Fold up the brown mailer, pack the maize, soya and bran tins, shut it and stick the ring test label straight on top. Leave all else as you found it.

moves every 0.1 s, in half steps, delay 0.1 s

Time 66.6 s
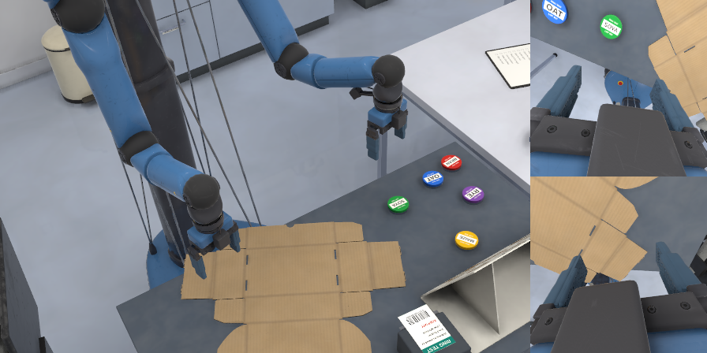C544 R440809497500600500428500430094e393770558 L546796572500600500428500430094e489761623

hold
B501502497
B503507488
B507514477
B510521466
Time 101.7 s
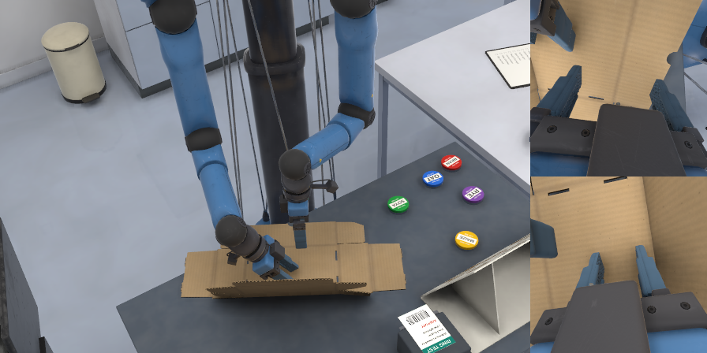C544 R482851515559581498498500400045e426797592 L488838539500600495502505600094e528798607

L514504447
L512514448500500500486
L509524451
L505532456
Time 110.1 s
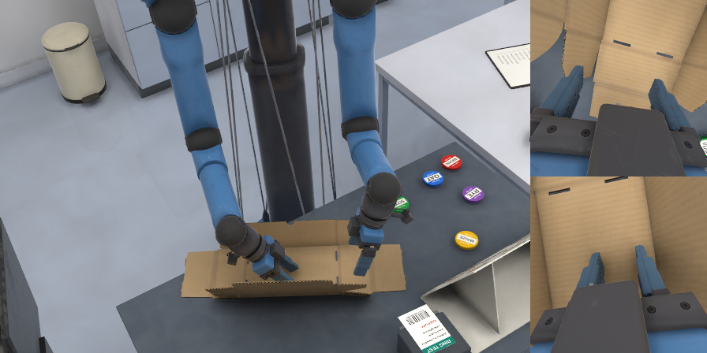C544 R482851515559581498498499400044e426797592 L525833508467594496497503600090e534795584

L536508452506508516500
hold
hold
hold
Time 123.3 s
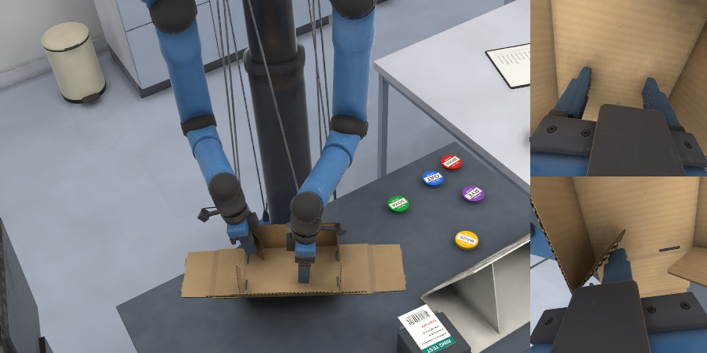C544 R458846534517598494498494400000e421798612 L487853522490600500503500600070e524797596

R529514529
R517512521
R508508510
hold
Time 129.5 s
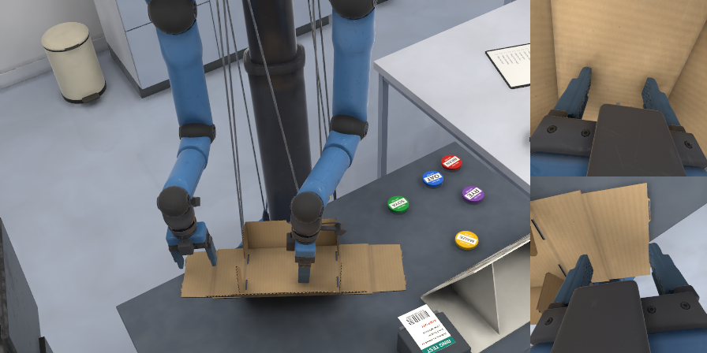C544 R418843524509600500400509503062e421798602 L488851522490600501503500600070e524798596

R473496497500500486460 L517410497494500501520
R476496496500500486466 L548406493488498497500
R474496495499500483467 L577416488483498493521
R466496494498500477500 L599436488487500491500
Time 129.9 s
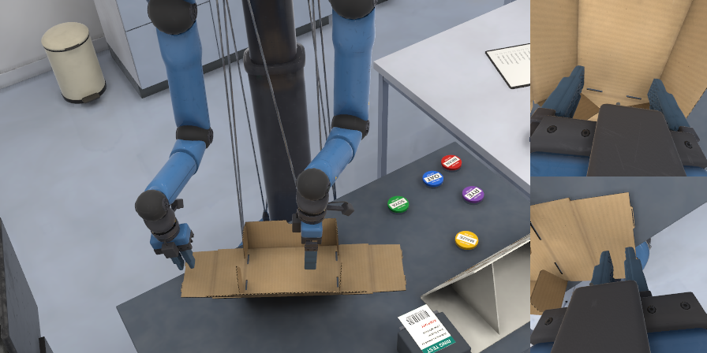C544 R412842523522598500402522503005e419798599 L497832521492599492502509600094e526798598

R459494492496500473500 L603454493494500487500
R472496496498500482500 L564476497498500489500
L523492498
hold
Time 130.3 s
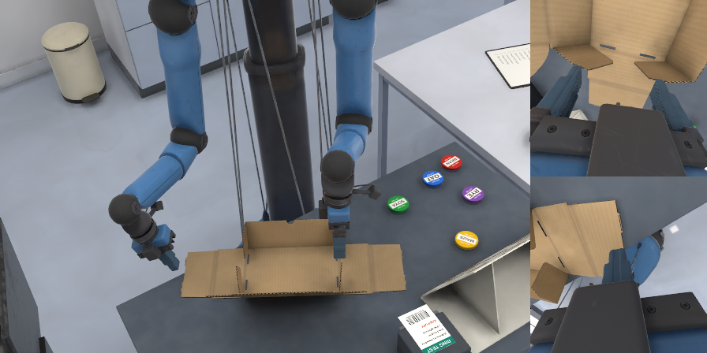C544 R406841522534594499406534503000e416797596 L511826520498599489503511599094e528798599

L502500501
hold
hold
R502500501
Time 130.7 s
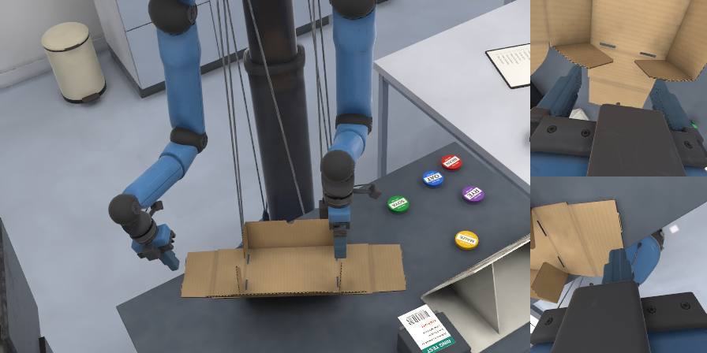C544 R406841522534594499406534503000e416797596 L512826520498599489503511599094e528798599

hold
R501500503
hold
hold
hold
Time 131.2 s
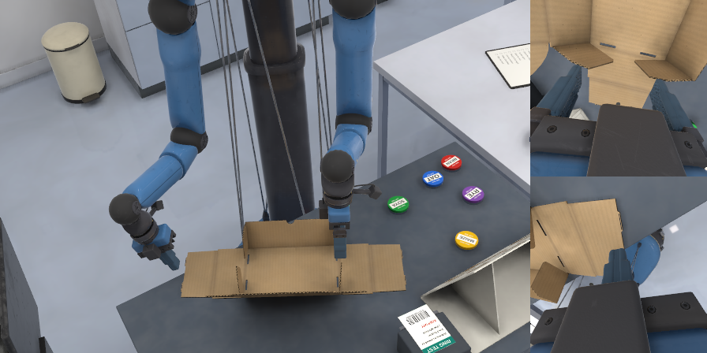C544 R406841522534594499406534503000e416797596 L511826520498599489503511599094e528798599

R496516528499500490500 L501518498506500499500
R492532559500500478500 L502534497511500498500
R490538570499500476500 L501528498511500498500
R490540566498500477500 L500518500507500497500
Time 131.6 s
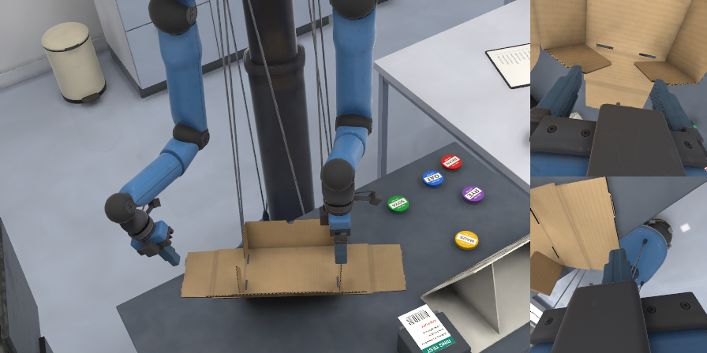C544 R404848534548588498412548503000e418798602 L512831520500600496503504600094e527798597

R496554550499500483500 L500516500
R503562528501500491500 L501518503502500501487
R504546512 L501522503
R502520501 L501524506500500500474
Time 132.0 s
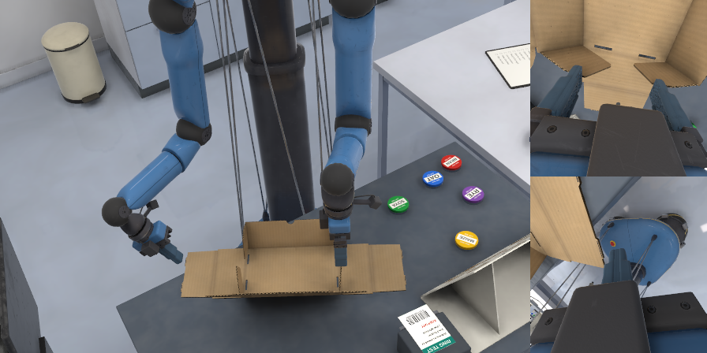C544 R404858540553585499415553503000e419798605 L512832519499600496503504600093e527797596

R502506497 L501526506
R505504496 L502528508501500498462
R506502499 L501526506
R506502499 L502522504500500500483
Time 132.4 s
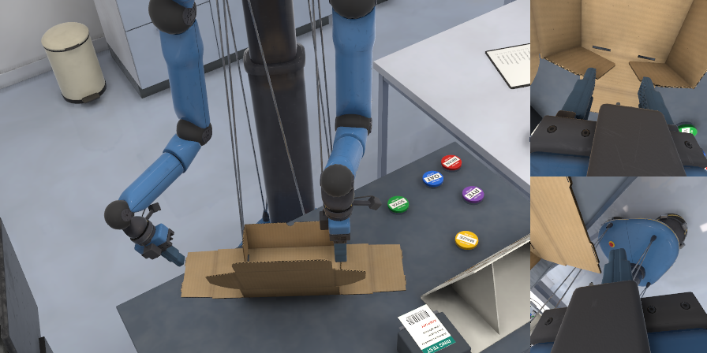C544 R405859540553585499415553503000e419798606 L512834520500600495503505600053e527798598

R506502499 L502522504
R506500499 L501518503503502499490
R507500497 L499522504
R507500497 L501518503503500499490
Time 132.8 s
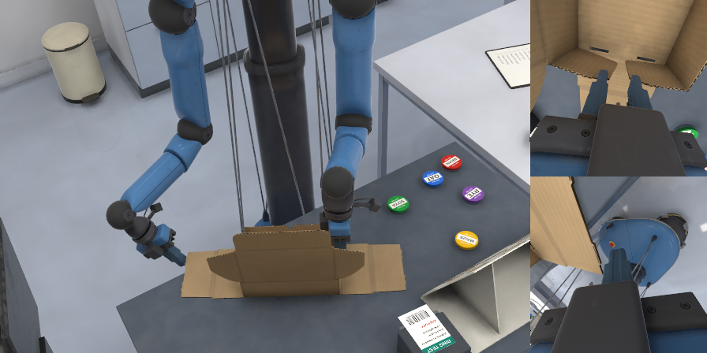C544 R406860540553585499415553503000e419798606 L512836521500600496503504600029e527798599

R506500499 L502522504506500499500
R506500499 L501518503507500500500
L501518503
hold
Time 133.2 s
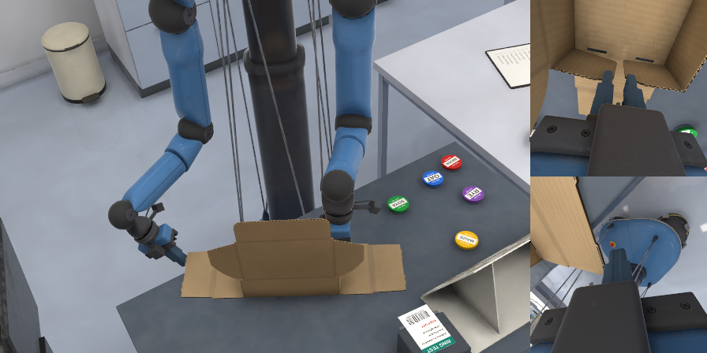C544 R407860540553585499415553503000e420798606 L512837521500600499503501600018e527798598

R501500498
hold
R501498498
R507492497
R513484494499500504500
R512474493501500510500
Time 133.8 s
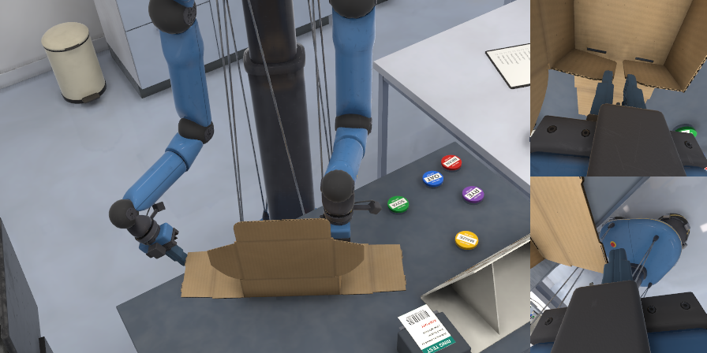C544 R409858539551586498414551503000e420798608 L512837521500600499503501600018e527798598

R510466492501500510500
R513464480500500512500
R518468469501500513500 L502518501
R521472457502498508500
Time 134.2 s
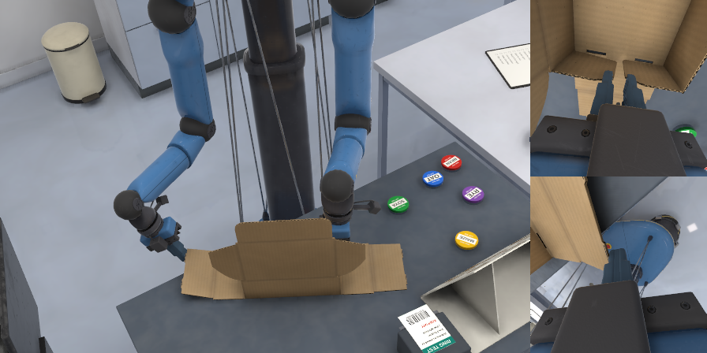C544 R410850536543590498410543503000e421798608 L512837521500600498503502600017e527798597

R521476447 L502520501500500500500
R525478444501500496500
R530480448500500493500
R540482457500500493500
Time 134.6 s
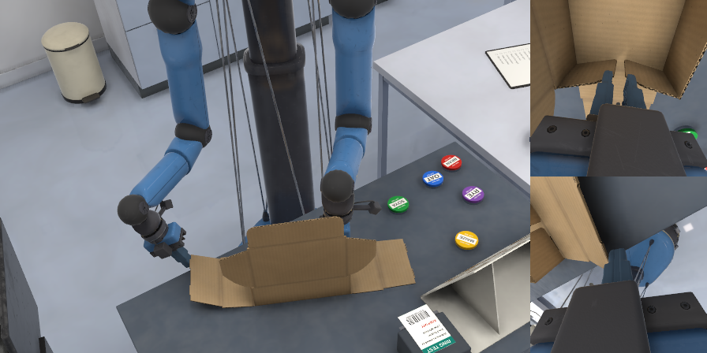C544 R415845525544590499410544503000e418798600 L511838521500600498503502600018e527798598

R550490471499500494500 L502514504501502498497
R549514484499500502500 L502512504500502500497
R541534496500500507500
R524528499
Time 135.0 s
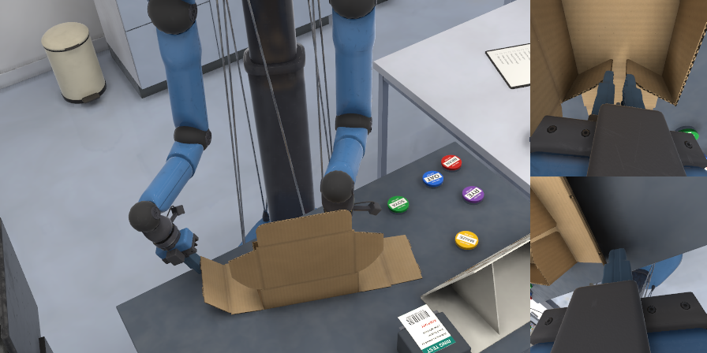C544 R425847521543590499410543502000e419798599 L512838521500600497503503600015e527798599

hold
hold
R503504499
hold
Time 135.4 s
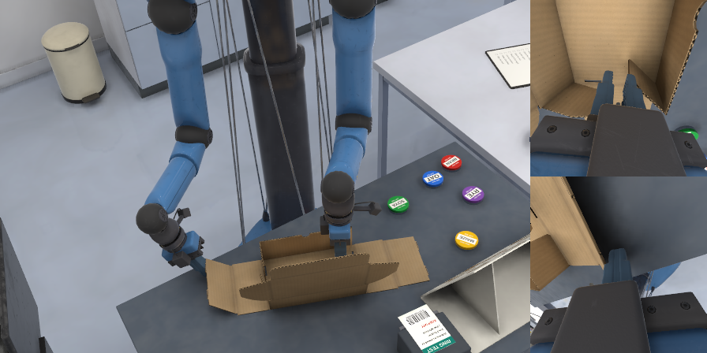C544 R426848521543590499410543503000e419798599 L512839521500600498504502600017e527798599

hold
hold
hold
hold
R494506498 L511506495
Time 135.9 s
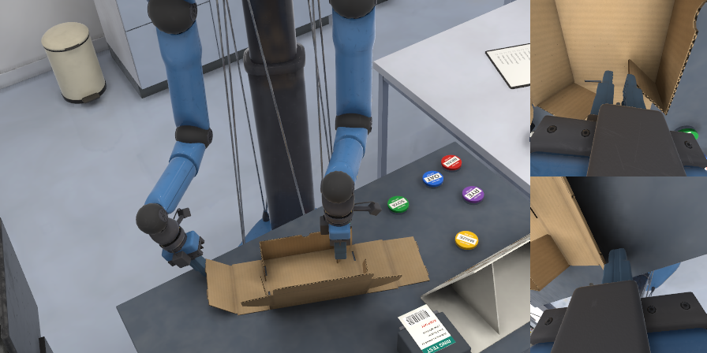C544 R426848521543590499410543503000e419798599 L512839521500600498504502600017e527798599

R485508497 L519506493
R481506497 L522506493
R479504496 L522504493
R478504497 L524502497
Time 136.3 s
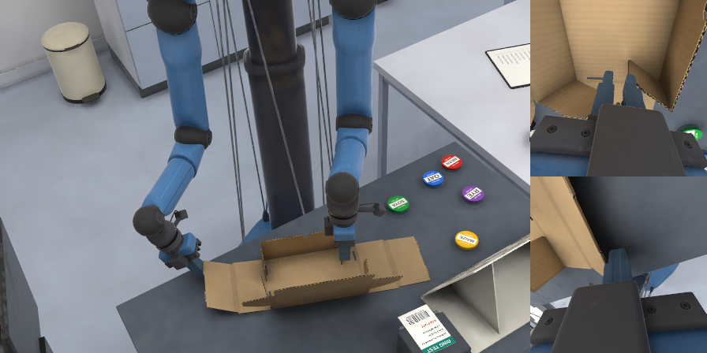C544 R422849520543590499410543502000e418798598 L515839520500600498503502600016e528798598

R475502498 L523500501
R472502498 L523500501
R473500497 L522498500
R482496495 L514492507
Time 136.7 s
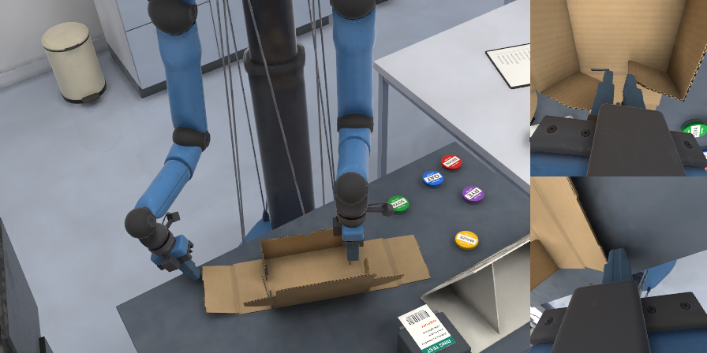C544 R417850520543590499410543503000e417797596 L521838519500600498503502600016e529798598

R493492493 L505486515
R497490493 L501484517
R497488493 L498484518
R496488492 L498484518
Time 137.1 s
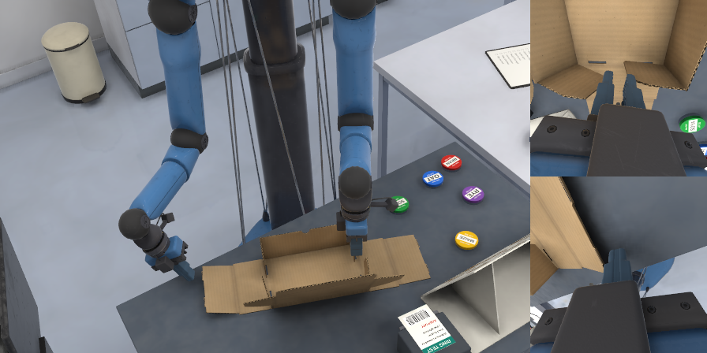C544 R415848518543591499410543503000e416797594 L522835522500600498504502600017e529798601

R496488492 L500484519498500499500
R497488493 L500484519496500499500
R497488493 L498482518494498501516
R503492485501496503500 L499474504491496503500
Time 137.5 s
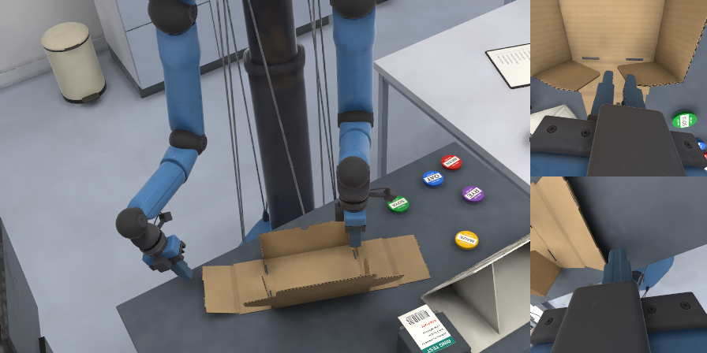C544 R414846517542591499409542503000e416797592 L521832527500600495503505600016e529798605

R509498475499492504500 L502468494488496504540
R511500472498490506500 L503476488489492502540
R513500473500488507500 L504488483491490503540
R514496471501488506500 L505492484493492503540
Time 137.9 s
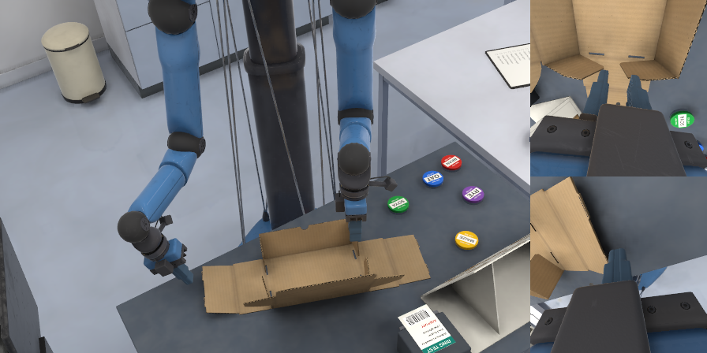C544 R416845512539592501408539497000e415795587 L522826525498599487498513599042e529798606

R513496473499490504500 L506492487496490502540
R513498473498490506500 L512498482503486499530
R511498476498490506500 L517506478509486497500
R507498486 L513506484507492497500
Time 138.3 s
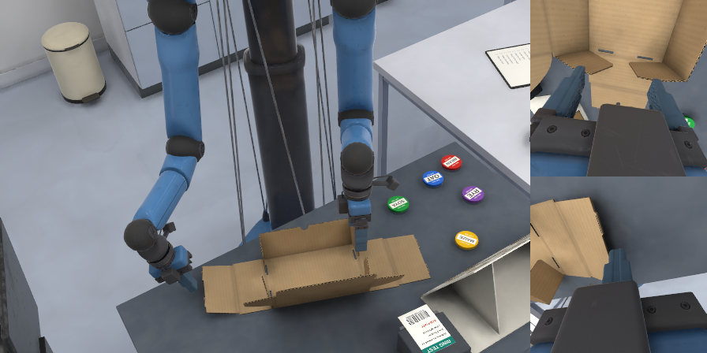C544 R419844505535594504407535489000e416794580 L524825521499599487489513599094e529798601

hold
hold
hold
R500498500
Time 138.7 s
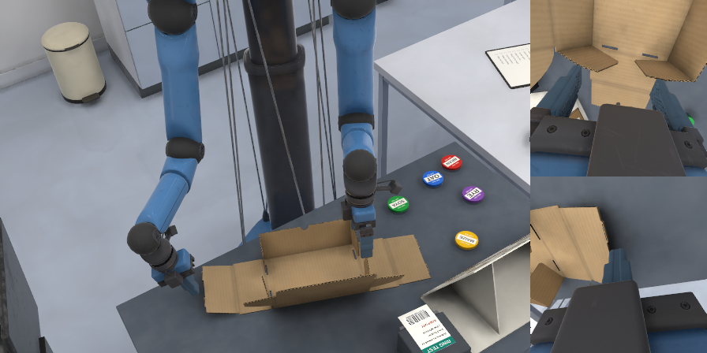C544 R420844504534594504407534487000e416793580 L525826520500599489487511599094e529798601

L501500498
R503508499 L503512499504498501500
R504520501 L505534503513496499500
R507526500500498500500 L506542506513498499500
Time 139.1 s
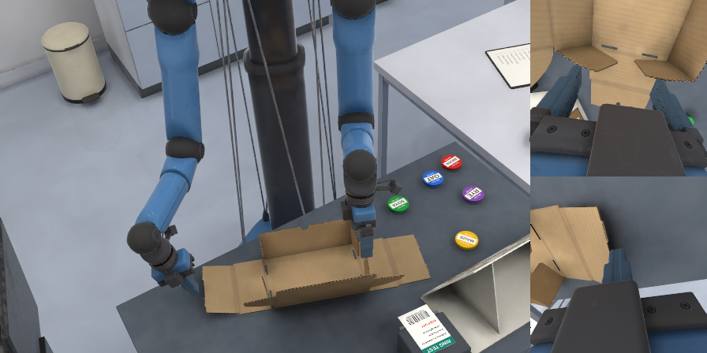C544 R420846504534594504407534488000e416793580 L525828520500600491486509599094e529798600

R507526500 L502534504507500500500
R506520502500498500500 L501522503503500499490
R504512501 L499520504
L499522504500500500480
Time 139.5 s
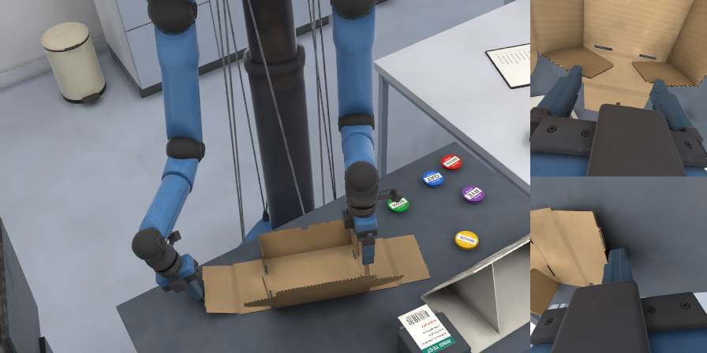C544 R421850505534594505407535486000e416793580 L526832521501600496486504599093e529798599

R501502496 L501524506
R501502498 L501520506500500500485
L501520506503500499500
R501502498 L499518504503500499491
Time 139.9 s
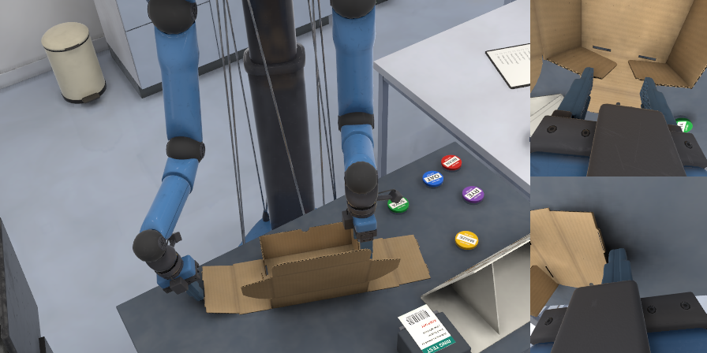C544 R422851505534594505407534486000e416793580 L526834521500600495486505599063e529798600

R501504498 L499520504
L499518504504500501491
R503502499 L501520506
R503502499 L501518503504500501492
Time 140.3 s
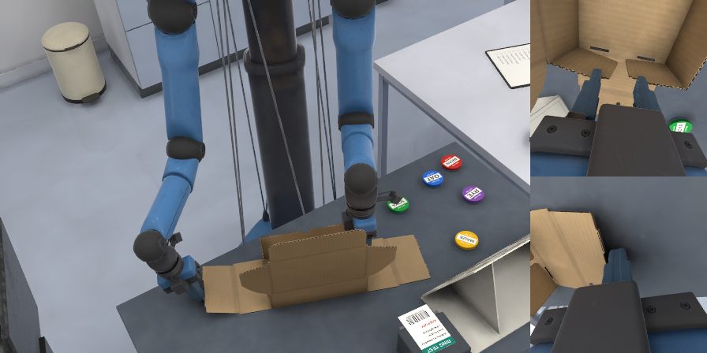C544 R422852504534594505407534486000e416793580 L526835522500600496486504599043e529798601

L499522504507500500500
R501502498 L501516503
L501516503504500501500
R501502498
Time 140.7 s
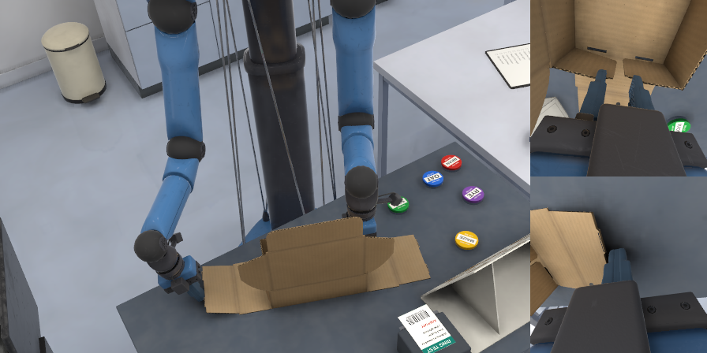C544 R422852505534594505407534486000e416793580 L525836522500600499486501599033e529798599

hold
hold
R510494499502500494500
R523484501502500487500
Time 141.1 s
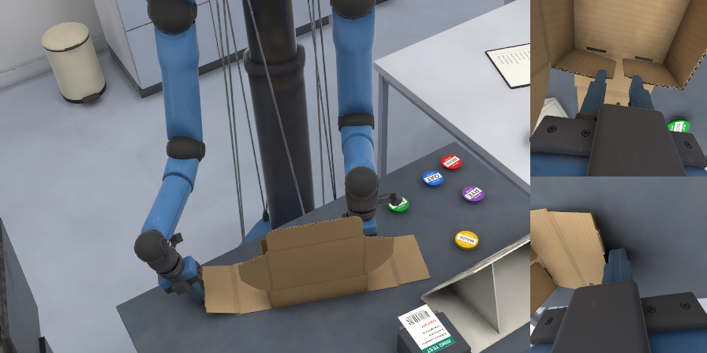C544 R423852505536593505408536486000e416793580 L525836522500600499486501599033e529798599

R531470501502500487500
R541460503503500488500 L502518501
R558464507503500488500 L502518501500500500500
R565472507501500491500 L502518501
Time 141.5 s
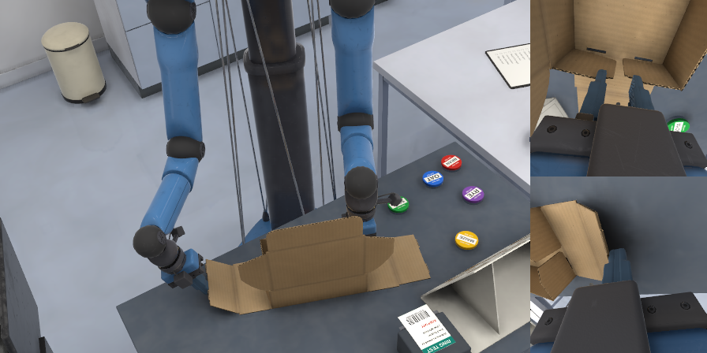C544 R432843506545589506412545487000e417794581 L525836522500600499485501599033e529798600

R544484503502500494500
R516496501
hold
hold
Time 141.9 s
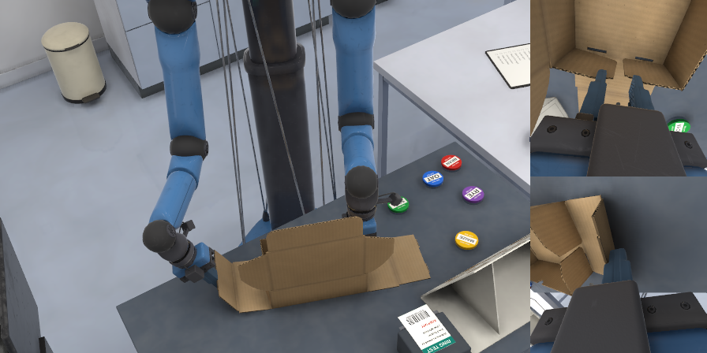C544 R436841507546588507413547488000e418794581 L525836522500600499485501599033e529798600

R519520500499500504500
R534534503499500509518
R534528503498498503500
R528524504498498496500
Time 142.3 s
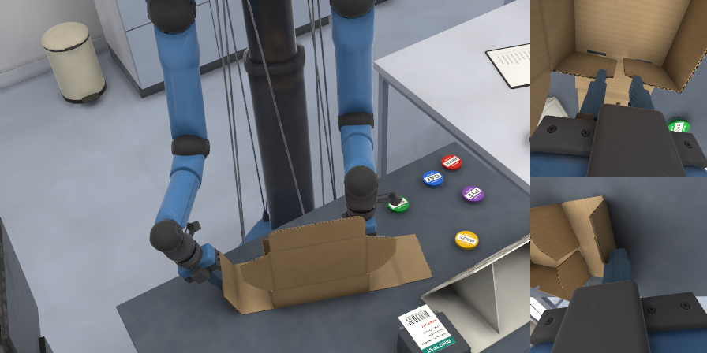C544 R439843507544590505411544487000e420794583 L525836522500600498485502599033e529798600

R521512502498500489500
R513500502495500485500
R506492499495498489500
L502510501500500500497
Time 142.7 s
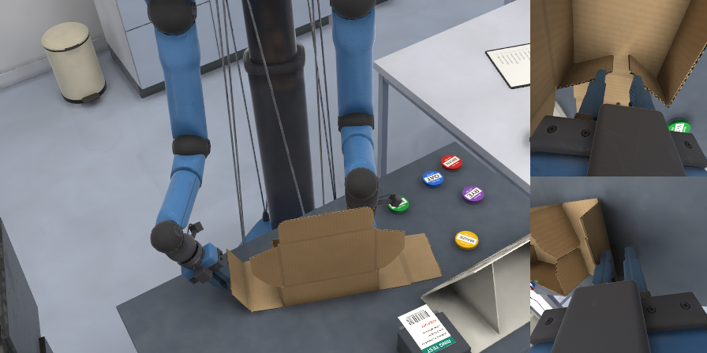C544 R441843507551586503415551485018e419795584 L525837522500600499485501599034e529798600

R504498501
hold
hold
L501512503
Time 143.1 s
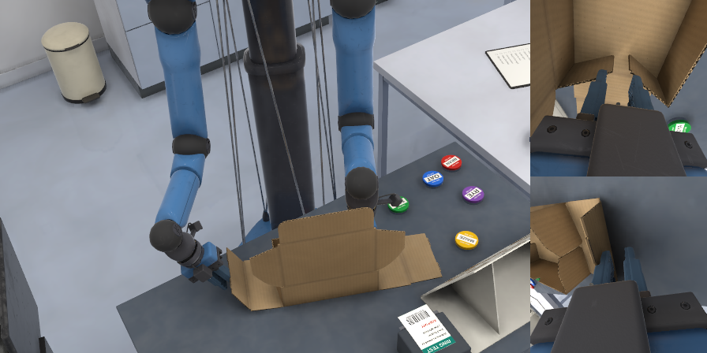C544 R441843507551586503415551485017e419795585 L526837522500600499485501599032e529798600

hold
hold
R503492499506500502500 L508510503
R503484499510502507500 L516510505503500499495
R512484500506502509500 L521510504
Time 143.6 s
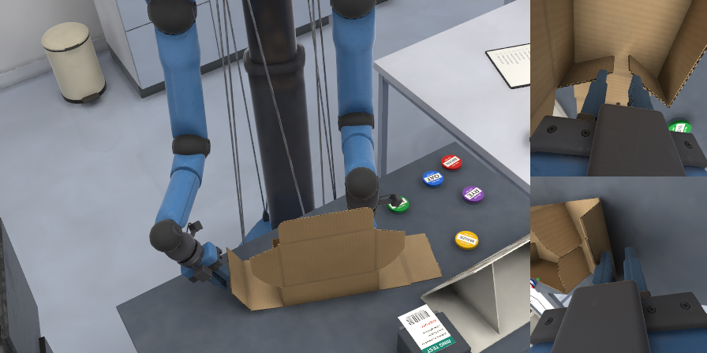C544 R441842507550586506415550487018e420794583 L526837522500600498485502599031e529798600

R521488502500500507500 L523510505502500501494
R525490502499498509500 L523512505
R525496502498500511500 L521512504
R516516501500500507500
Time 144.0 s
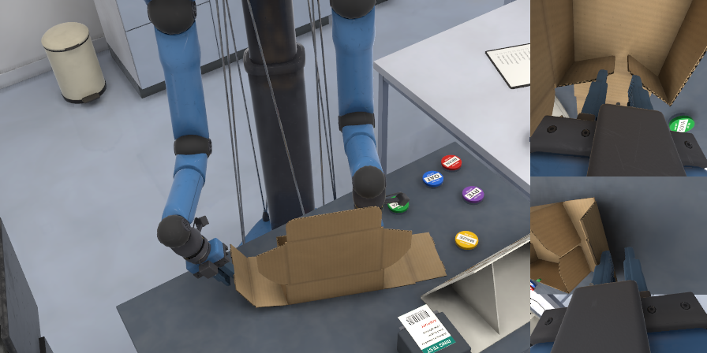C544 R445839508544590506411544487018e422795584 L530837523499600499485501599031e530798601

R507534500
R501538498499500497500 L501510503
R503532499499500494500
R509508501496500488500
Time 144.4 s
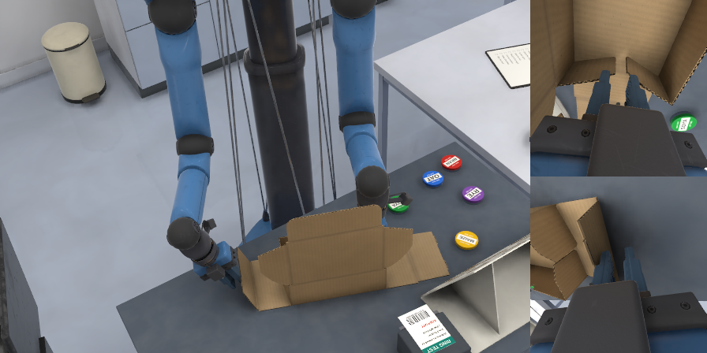C544 R447845508543590506411543487018e422795584 L532837523500600499485501599024e530798601

R516478498493500481500
R512478500494500487500
hold
hold
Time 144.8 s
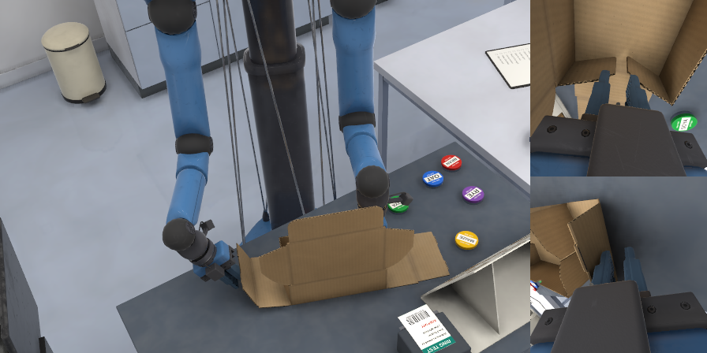C544 R449843508551586503415551485018e421795586 L532837523500600498485502599025e530798601

hold
R488500497507500504482 L504506505503500499515
R472500496509498511500 L508504506503500499529
R464506493506498513500 L511500505
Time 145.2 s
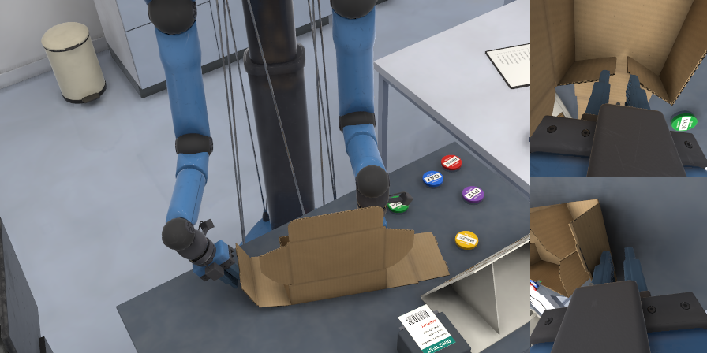C544 R446843508548588506413548487011e421795584 L533837523500600499485501599024e530798601

R463516495501500513500 L512496503502500501540
R466524497499500509500 L511492502502502501540
R469526496499500509500 L511496502501500498540
R476516493499500509500 L511500502500500500530
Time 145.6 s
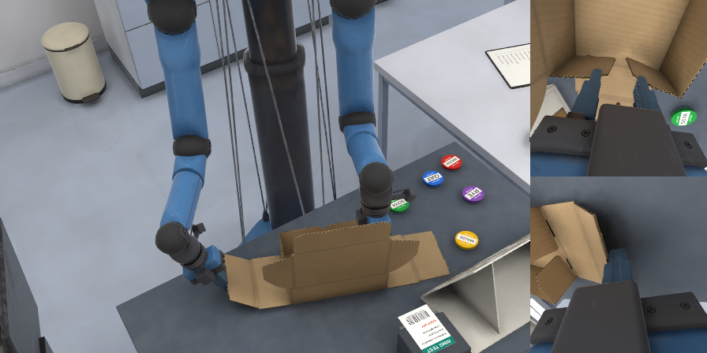C544 R439847507542591506410542487000e420794583 L534834523500600499486501599060e530798600

R482504495498500506500 L511500505500500500513
R482496495498500506500 L508498506497500498500
R476490496500500507500 L502490504491500499492
R471480497500500507500 L491476503488502500500
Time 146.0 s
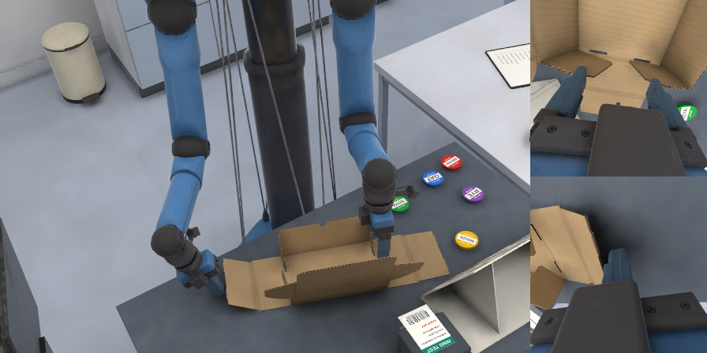C544 R433848505536593506408537486000e419794582 L536832524500600496485504599074e530798602

R468478498498500506500 L472466498487502501496
R469484499 L441478492493500507500
R474492500 L413498486500500514500
R477498499 L413524486510500514500
